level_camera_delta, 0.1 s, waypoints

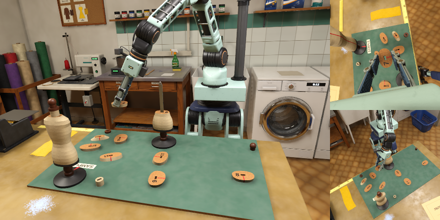R -194 280 870, -47 88 6, 14 1 99, 43. Base. Camera 517, -2 36 93, 100 5 0

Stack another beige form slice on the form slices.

R559444529501511499491 B500500500
